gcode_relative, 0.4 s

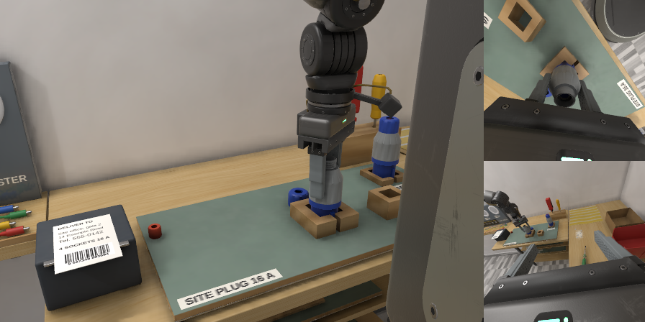R 320 -503 382, 82 47 -34, 49 -87 -1, 110. L 586 94 86, 1 0 -100, -83 56 0, 51. Camera 21 225 355, 93 0 -37, -1 -100 -3

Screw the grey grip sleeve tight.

T2 G91 G1 X1.0 Y0.1 Z0.0 A0.0 B0.0 C0.0 S65.6
